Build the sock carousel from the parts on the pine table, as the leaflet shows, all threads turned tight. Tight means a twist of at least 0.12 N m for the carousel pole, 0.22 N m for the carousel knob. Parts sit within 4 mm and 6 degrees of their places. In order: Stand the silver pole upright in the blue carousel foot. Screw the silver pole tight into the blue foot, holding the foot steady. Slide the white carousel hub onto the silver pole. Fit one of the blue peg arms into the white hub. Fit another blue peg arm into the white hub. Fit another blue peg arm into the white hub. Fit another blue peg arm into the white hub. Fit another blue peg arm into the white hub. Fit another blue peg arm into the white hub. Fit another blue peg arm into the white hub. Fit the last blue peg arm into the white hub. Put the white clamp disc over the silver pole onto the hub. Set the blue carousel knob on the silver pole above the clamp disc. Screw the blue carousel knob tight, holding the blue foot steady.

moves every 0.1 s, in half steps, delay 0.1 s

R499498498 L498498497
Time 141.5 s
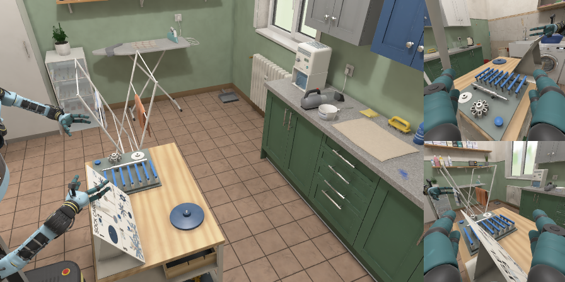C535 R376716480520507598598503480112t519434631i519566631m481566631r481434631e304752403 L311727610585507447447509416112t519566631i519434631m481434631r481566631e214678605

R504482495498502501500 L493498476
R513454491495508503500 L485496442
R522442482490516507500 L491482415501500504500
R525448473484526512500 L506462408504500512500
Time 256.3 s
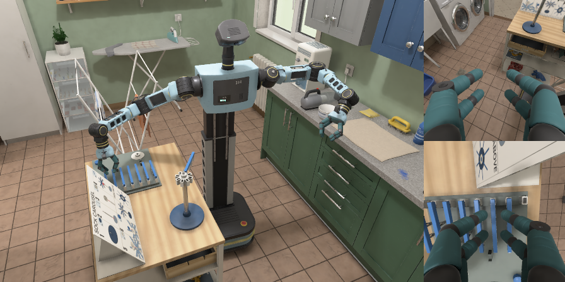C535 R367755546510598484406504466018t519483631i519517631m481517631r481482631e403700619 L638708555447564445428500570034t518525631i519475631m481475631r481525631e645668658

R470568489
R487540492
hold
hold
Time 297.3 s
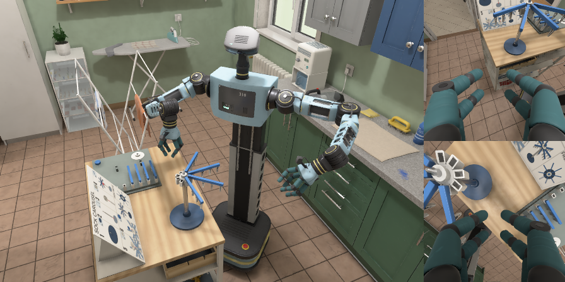C535 R452711527497599489404500530018t519483631i519517631m481517631r481483631e423691595 L569708465424564497497500600034t518525631i519475631m481475631r481525631e645668535

R530498486500488500500 B506507474
R528500485500488500500 B506506474
R527500486500488500500 B506506474
R527500486500488500500 B506507473
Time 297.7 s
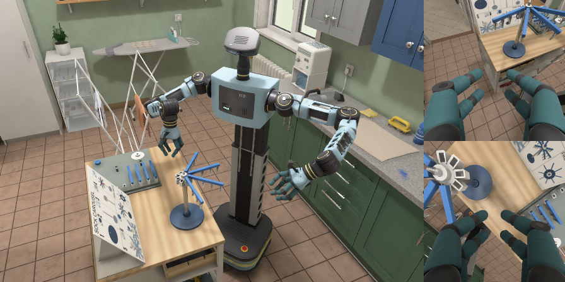C535 R452711527496599489405500530018t519483631i519517631m481517631r481483631e426691596 L559708460424564503504500600034t518525631i519475631m481475631r481525631e640668524

R527498486500486500500 B506507473
R531498485499486498500 B506507473
R531498485499488498500 B506507474
R530500486499488498500 B506507473
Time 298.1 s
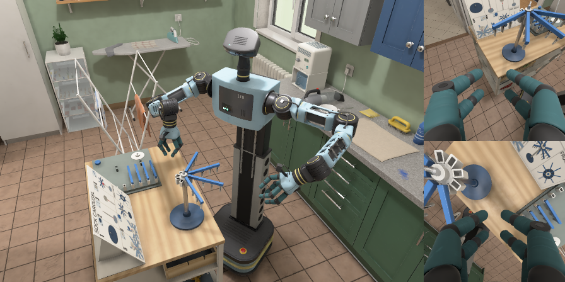C535 R452711527496599489405500530018t519483631i519517631m481517631r481483631e428690598 L548708456424564509512500599034t518525631i519475631m481475631r481525631e635668514

R528500488500488500500 B507507473
R527500486500488500500 B506506473
R527500486500488500500 B506506474
R530498486498488501500 B506506474
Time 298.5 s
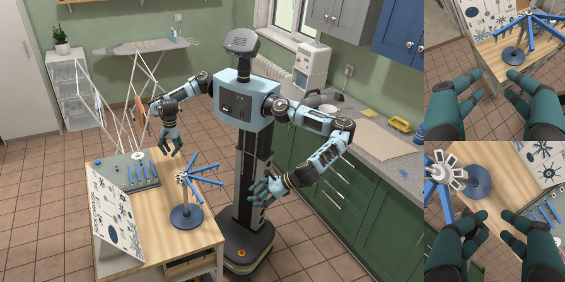C535 R452711528497599489405500530018t519483631i519517631m481517631r481483631e430690599 L538708452425564515519500598034t518525631i519475631m481475631r481525631e628668503

R530498486498488501500 B506507475
R530498486500488500500 B506507475
R527500486499488498500 B506507475
R528500488499488498500 B506506475
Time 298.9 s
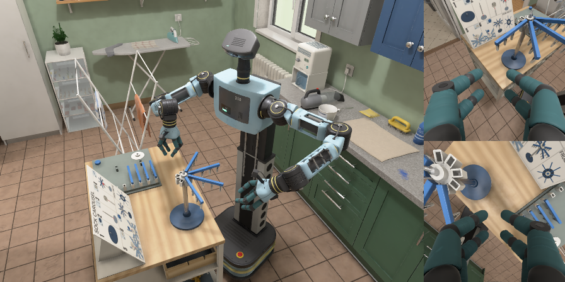C535 R452711528496599489405500530018t519483631i519517631m481517631r481483631e432690600 L527708450426564520526500596034t518525631i519475631m481475631r481525631e621668494

R525500487499488498500 B505506476
R525498490500488500500 B505506477
R526498489500488500500 B505506477
R526498489498490501500 B505506478
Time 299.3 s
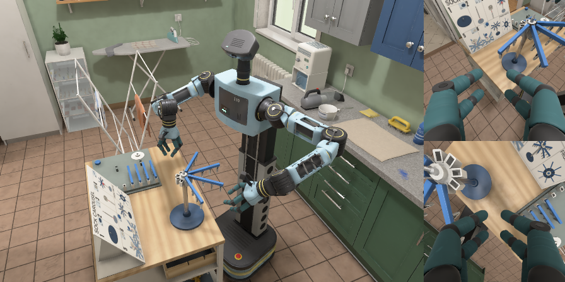C535 R451712528497599489405501530018t519483631i519517631m481517631r481483631e434690601 L517708448428565525533500594034t518525631i519475631m481475631r481525631e613668486

R525500487498490501500 B505506478
R524500488500490500500 B505505479
R522498489500490500500 B505505480
R520498491499490498500 B505505481
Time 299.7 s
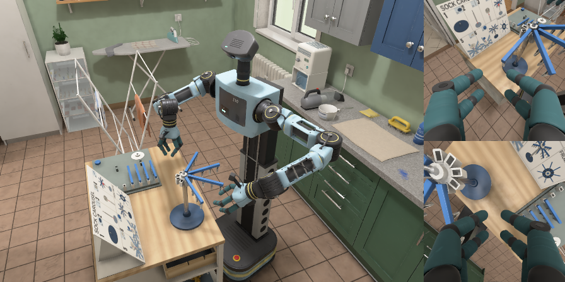C535 R452711528496599489405500530018t519483631i519517631m481517631r481483631e436690602 L508708447430564530539500592034t518525631i519475631m481475631r481525631e606668478

R520498491499492498500 B504505481
R520500491500492500500 B504504482
R521500492500492500500 B504504483
R520498493498492501500 B504504484
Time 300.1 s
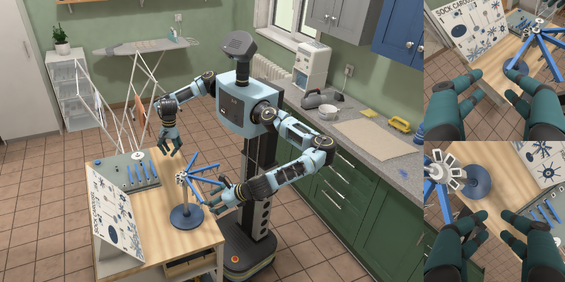C535 R451711528497599489405500530018t519483631i519517631m481517631r481483631e437690602 L499708446431564533544500590034t518525631i519475631m481475631r481525631e600668473

R517498493499492498500 B503504485
R517498493500492500500e503492490 B503504486
R515500494500494500500 B503504486
R515500494500494500500 B503503487
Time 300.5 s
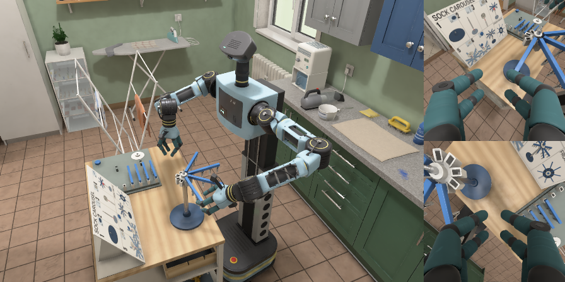C535 R451711528497599489405500530018t519483631i519517631m481517631r481483631e438689603 L493708446433564536548500588034t518525631i519475631m481475631r481525631e594668468

R514500495 B503503489
R512498496500494500500 B502503490
R510498497 B502502491
R510498497498496501500 B502502492
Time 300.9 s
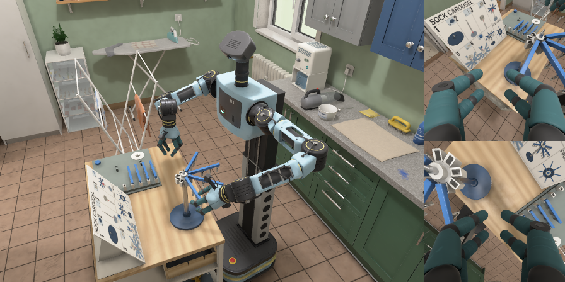C535 R451711528497599489405500530018t519483631i519517631m481517631r481483631e439689603 L488708446434564539551500586034t518525631i519475631m481475631r481525631e590668465

R510498500 B502502493
R507500500500496500500 B501502494
R507500500 B501501495
B501501496
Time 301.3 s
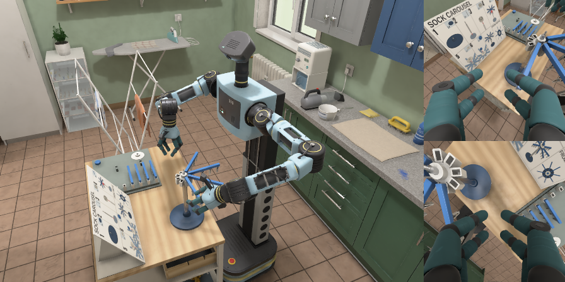C535 R451711528496599488405500530018t519483631i519517631m481517631r481483631e440689603 L485708447435564540552500585034t518525631i519475631m481475631r481525631e587668463

R504498502
B500500499
hold
hold
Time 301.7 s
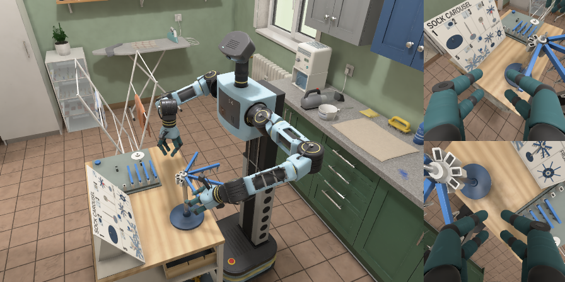C535 R451711528497599489405500530018t519483631i519517631m481517631r481483631e440688603 L483708447435564541553500585034t518525631i519475631m481475631r481525631e586668462

hold
hold
R467526519492490496500e484500546
R433554538483478493500e473506593
R405574553475470489500e476522625
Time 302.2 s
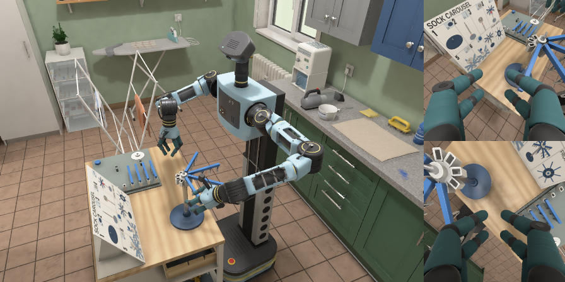C535 R451712529497599488404501529018t519483631i519517631m481517631r481483631e439688604 L484708447435564541553500585034t518525631i519475631m481475631r481525631e586668462

R399578557469466488500e491536622
R397580556469468488500e503540608
R401582554471468491500
R401580551478468496500
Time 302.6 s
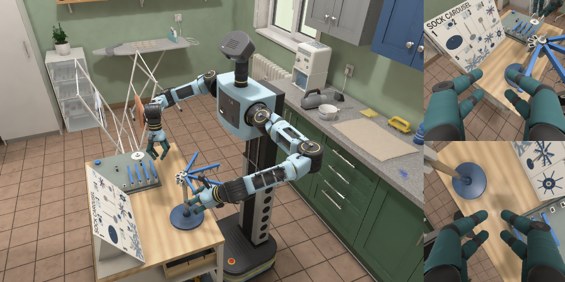C535 R434725537508596473401511509018t519483631i519517631m481517631r481483631e436693625 L483708447435564541553500585034t518525631i519475631m481475631r481525631e586668462

R400580549484468502500
R398578550493470507500
R398578550501470512500
R399576547510470517500
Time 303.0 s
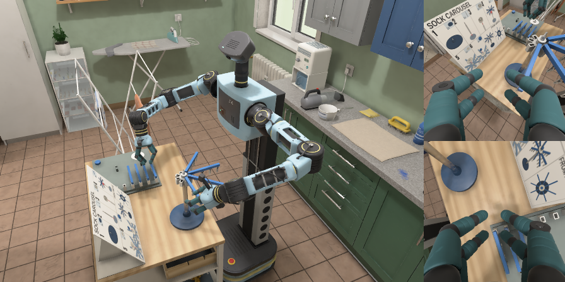C535 R417739544515593465401512490018t519483631i519517631m481517631r481483631e438697634 L484708447435564541553500585034t518525631i519475631m481475631r481525631e586668462

R400576546518470522500
R402578542525470524500
R410582539526470523500
R429586531520478518500
